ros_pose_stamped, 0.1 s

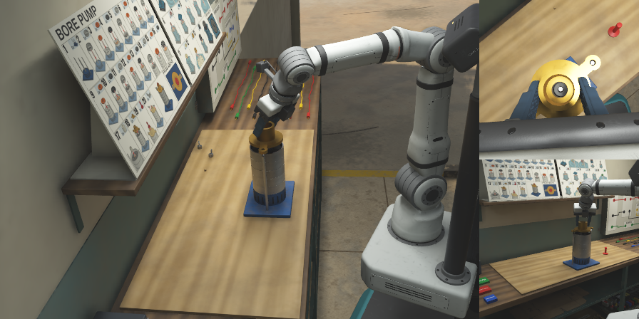R 423 240 244, 48 -11 -87, -23 -97 -1, 50. Base. Camera -178 1280 871, 48 -71 -51, -86 -51 -9
pose: {position: {x: 0.4231, y: 0.2396, z: 0.2445}, orientation: {x: 0.960, y: -0.114, z: 0.254, w: 0.027}}
gripper: {position: 0.0495}
base: {forward: 0.0000, left: 0.0000, turn_left: 0.000}

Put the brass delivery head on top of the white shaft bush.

pose: {position: {x: 0.4222, y: 0.2398, z: 0.2403}, orientation: {x: 0.960, y: -0.113, z: 0.254, w: 0.027}}
gripper: {position: 0.0396}
base: {forward: -0.0001, left: 0.0000, turn_left: 0.000}
